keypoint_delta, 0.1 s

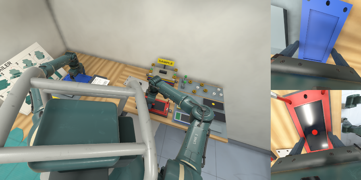R 126 766 517, 0 100 0, -32 0 -95, 80. L -419 772 741, 0 100 0, 32 0 95, 108. Base. Camera 1654, 2 77 63, 100 -2 0

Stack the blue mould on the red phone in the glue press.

R501489497 L500488499498500492504500508 B500500500
